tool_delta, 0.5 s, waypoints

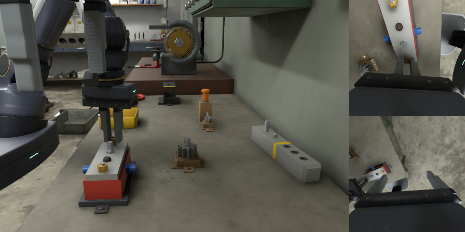R -114 40 315, 0 100 0, -26 0 -97, 110. L -141 230 615, 0 100 -1, -97 0 26, 16. Camera 313, 0 28 96, 100 1 0

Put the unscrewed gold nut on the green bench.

R500499500500500500500 L499500501501499367484
